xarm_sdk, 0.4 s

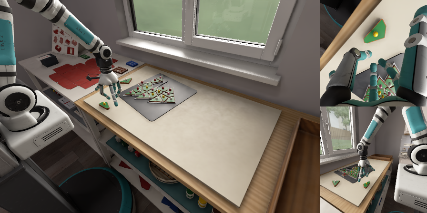R 435 17 82, -8 0 -100, 99 -12 -8, 25, tips 0 -20 147, 112 -37 130, 12 17 147, -12 16 147, -109 -35 132. Base. Camera 50 -716 613, 56 53 -63, 64 -76 -7
arm.set_servo_cartesian([435.2, 17.2, 81.6, -175.3, 0.3, 83.3])
arm.set_gripper_position(133)
arm.move_thumb(0.0, -20.5, 147.1)
arm.move_index(111.9, -36.6, 130.0)
arm.move_middle(12.4, 16.6, 147.0)
arm.move_ring(-12.0, 15.8, 146.7)
arm.move_little(-109.3, -35.3, 132.5)
base.move(0.0, 0.0, 0.0)

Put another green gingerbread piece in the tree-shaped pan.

arm.set_servo_cartesian([397.8, 57.5, 72.8, -175.2, -0.1, 82.8])
arm.set_gripper_position(135)
arm.move_index(114.0, -37.2, 127.9)
arm.move_middle(12.3, 17.0, 146.2)
arm.move_ring(-11.4, 15.5, 146.0)
arm.move_little(-113.5, -37.0, 127.9)
base.move(0.0, -0.1, 0.0)
